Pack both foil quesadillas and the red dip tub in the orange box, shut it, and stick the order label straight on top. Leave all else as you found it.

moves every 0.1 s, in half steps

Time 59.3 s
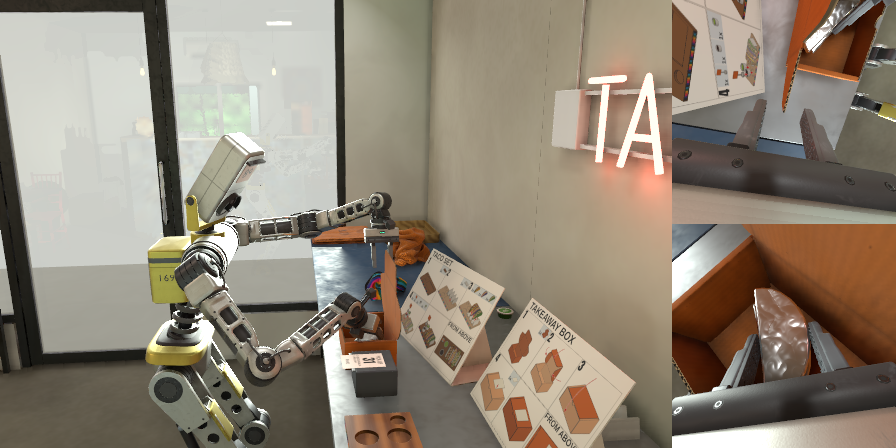C513 R527677630536570562586500450055e453661554 L538635671502598479400501494040e477607711

hold
R500500500
R500500500500500500513
hold
hold
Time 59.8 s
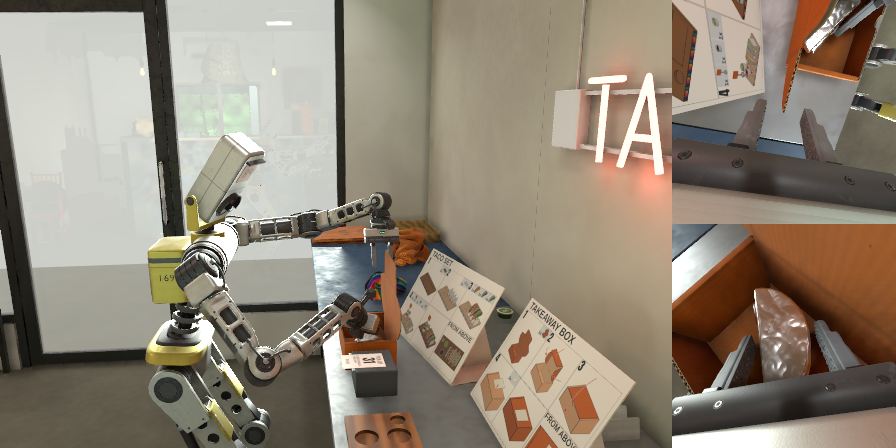C513 R527677630536569562586500450068e453661554 L538635671502598479400501494040e477607711

hold
R500496500
R500472500
R496444499
R475418488498496499500
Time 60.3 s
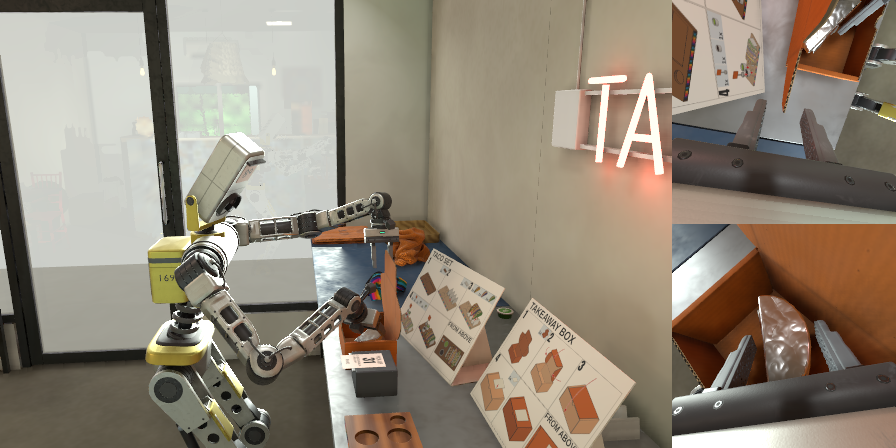C513 R527671630536569562586500450068e455659553 L538635671502598479400501494040e477607711

R449404476496494499500
R432402464497492497500
R426412453498490495500e484476451
R440430428500486489500
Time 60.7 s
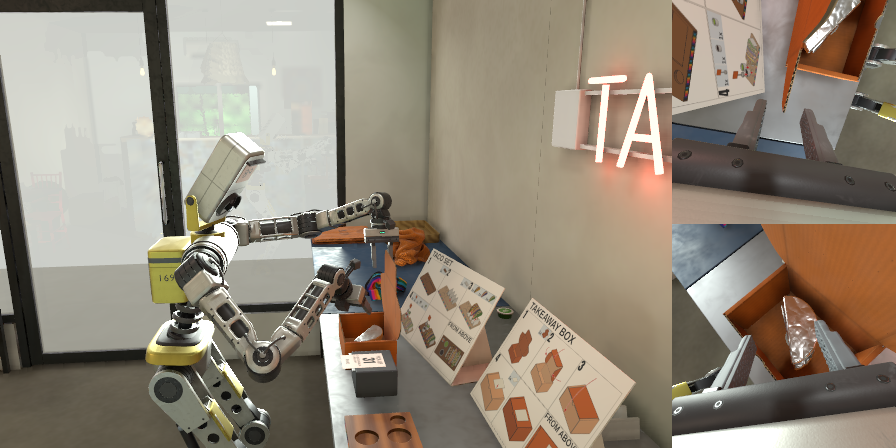C513 R514651623535570563589496454068e454653544 L538635671502598479400501494040e477607711

R463448405502482484500
R495464389501478481500
R521472388496476483500e468476456
R524456415482476497500e525458490
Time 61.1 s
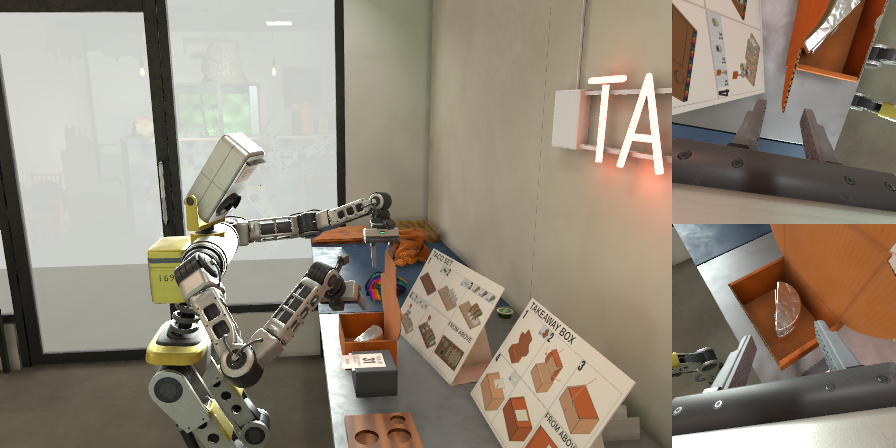C513 R510643603535566567593486466068e444648531 L538635670502598479400501494040e477607711

R516432446466476511500e578428515
R513422471454480519500e602404535
R516428485451482522500e598390546
R545454489452480520500e583382551
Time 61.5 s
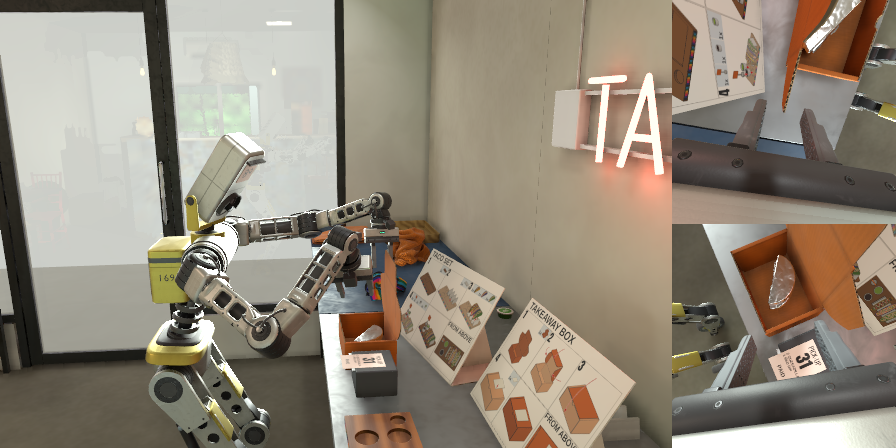C513 R515627593515586549599490488068e463629537 L538635671502598479400501494040e477607711

R579486489455480517500e565384555
R597518487465484513500e551402558
R600538489476486506500
R590546489484490503500
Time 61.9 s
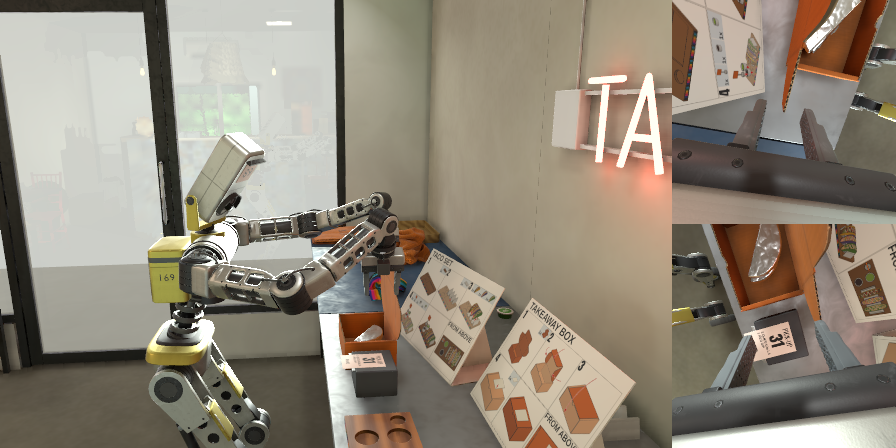C513 R533629590500597526600499502068e475609550 L538635671502598479400501494040e476607711

R571542493489492500500e521458553
R547528494
hold
hold
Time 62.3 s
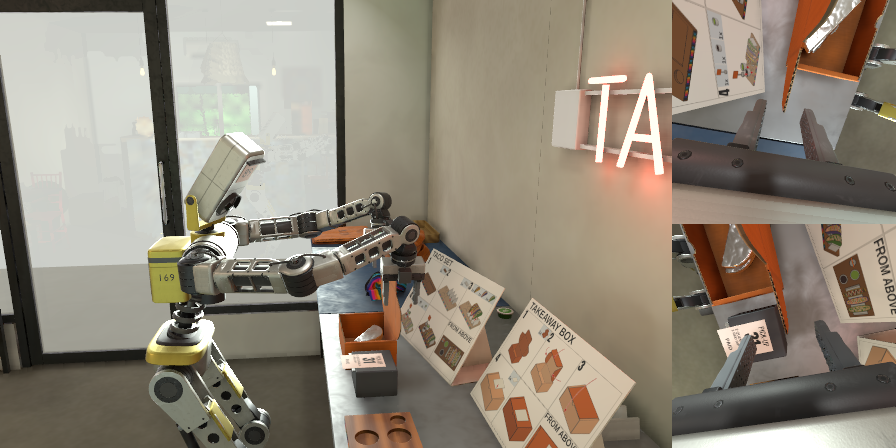C513 R543634589499598521600500506068e478603558 L538635671502598479400501494040e476607711

hold
hold
hold
R502502501
hold
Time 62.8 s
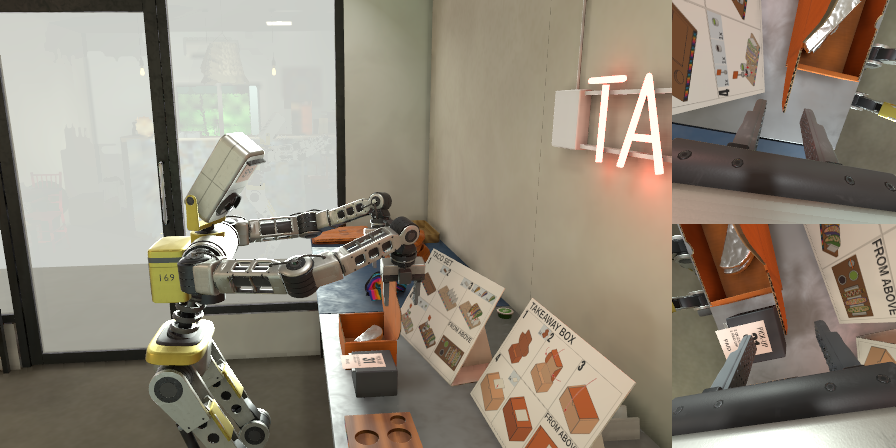C513 R543635589499598521600499506068e478604558 L538635671502598479400501494040e477607711

R501502503
R501500503
hold
hold
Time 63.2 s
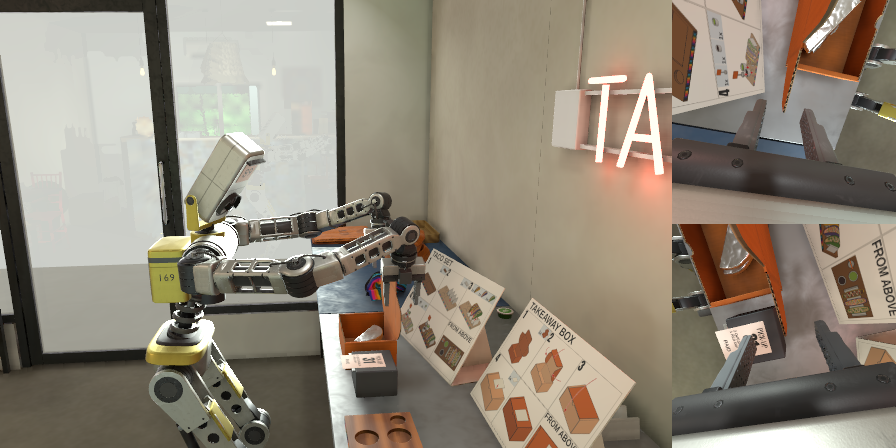C513 R543635589499598521600499506068e478604558 L538635671502598479400501494040e477607711

R500524504500500500462 L500524494500500500490
R498548510 L500548489
R498562510 L502560488
R498554510 L502554490
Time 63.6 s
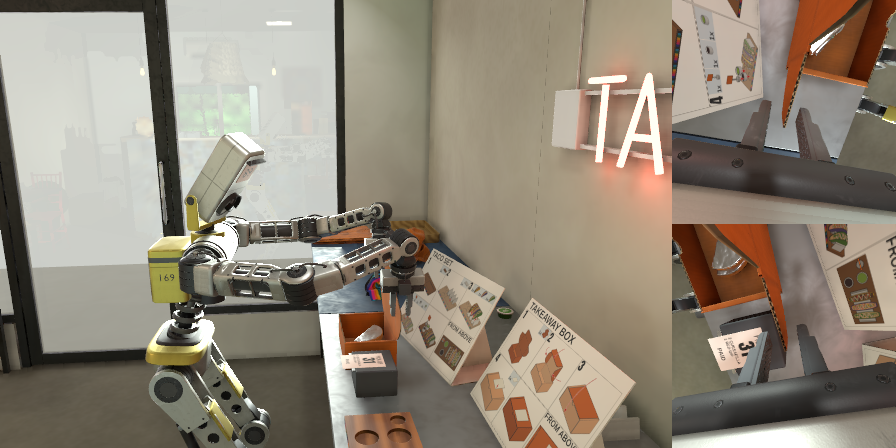C513 R543645591499598521600500506030e478608557 L538645669502598479400500494030e476612712

R498534506 L498532493
L499510497
R500500500 L500500500
hold
R502500501500500500470 L500500500500498500470
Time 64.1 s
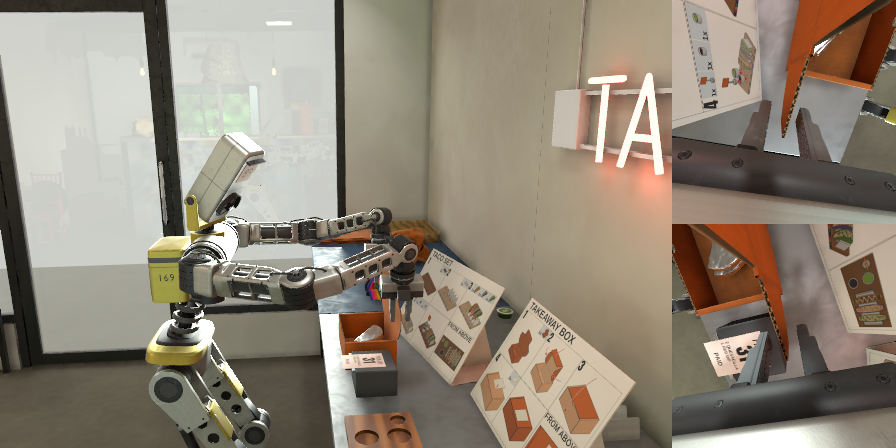C513 R543648592499598521600499506030e477611556 L538647668502598479400501494030e476614712

L500500500
L500500500500500500500
hold
R497498501500502500500 L500500500500498500500
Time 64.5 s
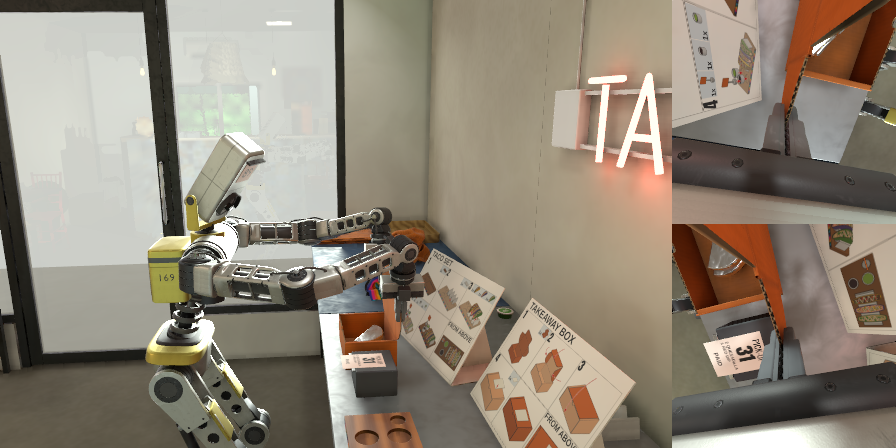C513 R543648592499598521600500506002e478611557 L538647668502598479400501494002e476614712

R493498502500512500500 L496500500500488500500
R489500502500524500500 L488500498500476500500
R482500502500538500500 L481500495500462500500
R477500504500550500500 L477500493500450500500
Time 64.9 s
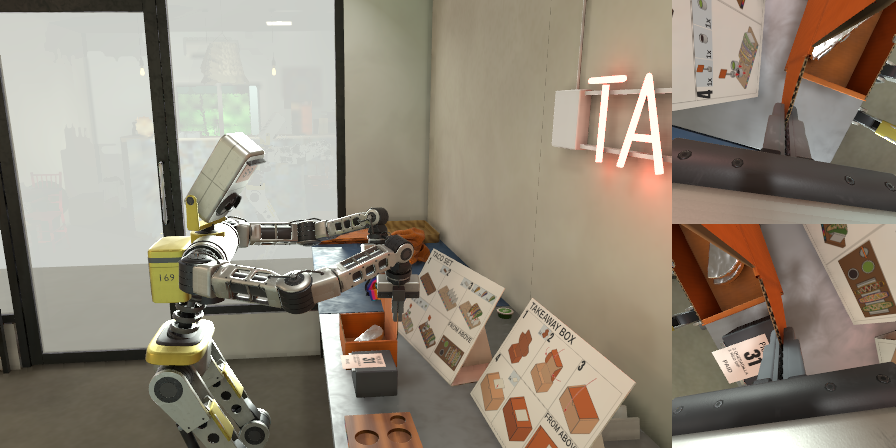C513 R541648592502598521600499493002e475612552 L537647668505598480402501481002e475616715

R474498507500556500500 L475500488500446500500
R473500509500556500500 L475500486500444500500
R476500512499556502500 L476500484499444502500
R477498515499556502500 L479500481499444502500
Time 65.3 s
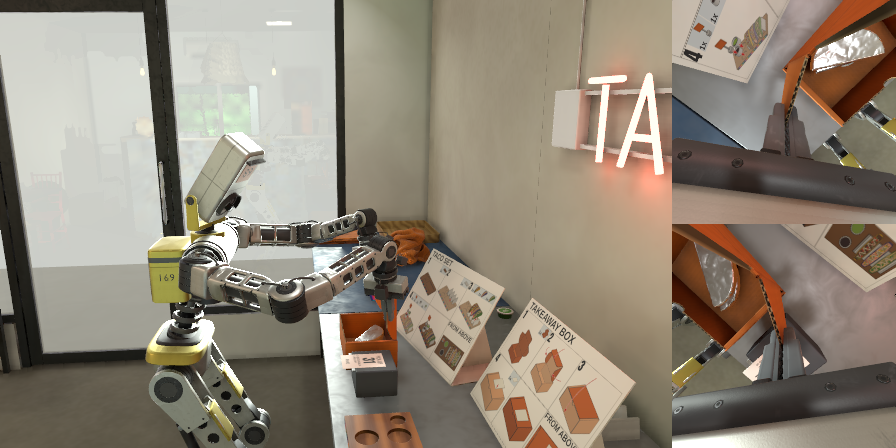C513 R535648593511598518587499450002e472615545 L531647665513598483420501440002e473619720

R478500517499556502500 L482500480500444500500e501514492
R480500518500556500500 L483500478500444500500
R483500521500556500500 L486500475500444500500
R485500522499556502500 L487500473499446502500e508484484
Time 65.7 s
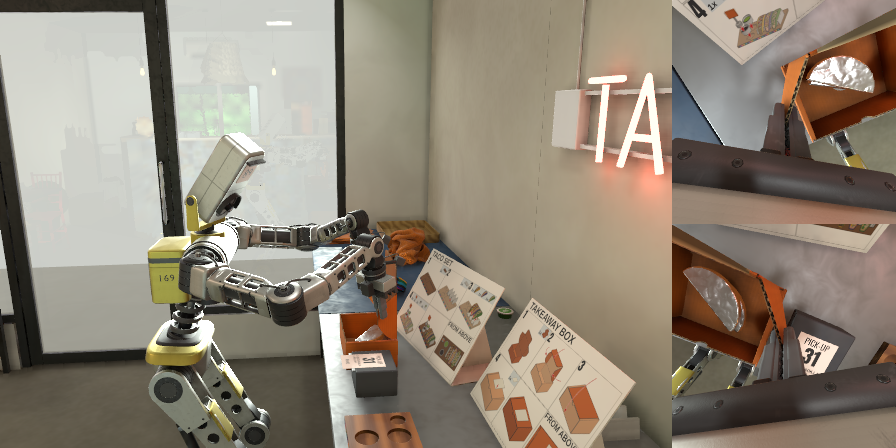C513 R531648597518598512559499419002e471616544 L527647661519598490452501412002e474621717

R486500525501554503500 L488500474499446502500e508476486
R488500525499554502500 L491500473500444500500e510470480
R492500527500556500500 L495500473500444500500
R493502525501552498500 L497502475499448497500e507484477
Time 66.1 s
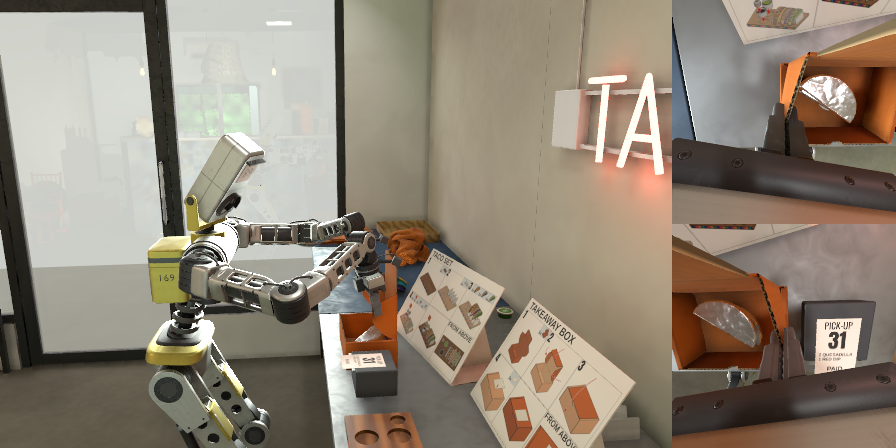C513 R529648602521598505526500403002e473616547 L525647656521598497486500401002e476616713

R485510518503538482500 L486512480499462480500e502488501
R473522509503522463500 L475522488502476462500
R466532500504508450500 L468532494503492452500
R470536495503498448500 L470538499505502448500
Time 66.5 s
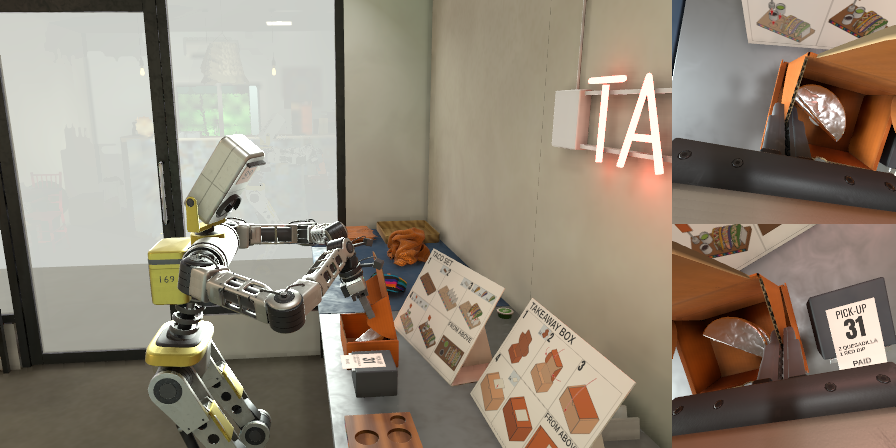C513 R524652605545589502502501400002e469621541 L521651652544590504511499401002e475617717

R472540494499494446500 L471542504507506447500
R474540495498492450500 L473542503507506449500
R482534495499494459500 L480536503505504459500
R488524498501498470500 L487526501505504470500e495512502
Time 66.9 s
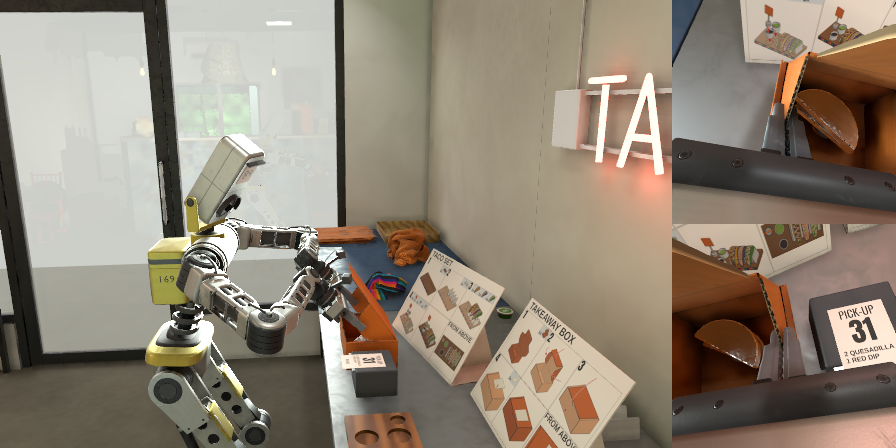C513 R519659604572569505507500400002e458629532 L516659653572569505506500400002e472624722

R496512499499500485500 L496516500504502484500e499498502
hold
L500502500
R500500500
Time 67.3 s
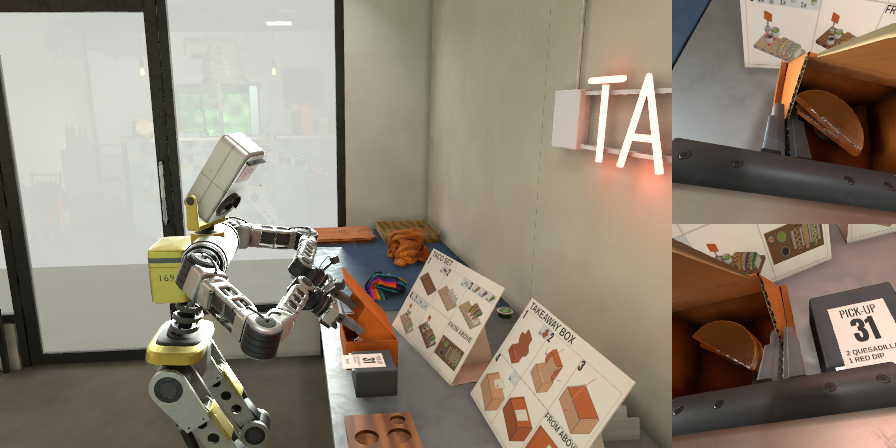C513 R518661604579561505508499400002e457631531 L515661653579561505505501400002e472624722

R500500500499500502528
hold
hold
hold
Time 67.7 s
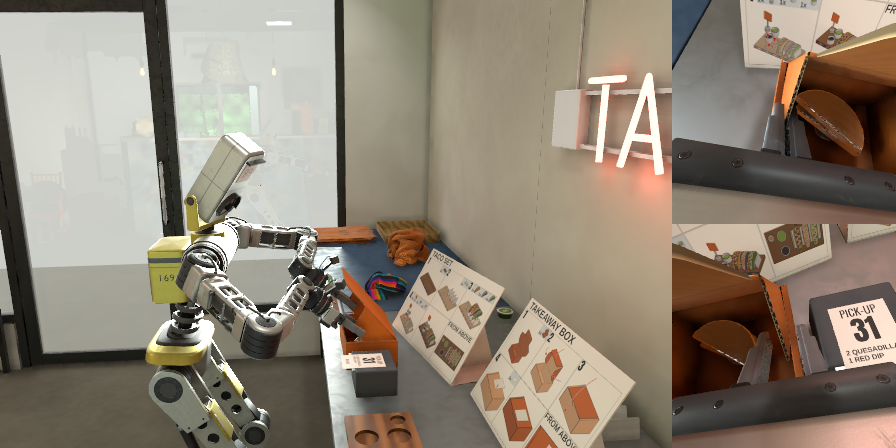C513 R518661604579562505508499400030e457630531 L515661653579561505505502400002e472624722

R496498499
R477488498
R454476497502502501500
R442462495508502507500
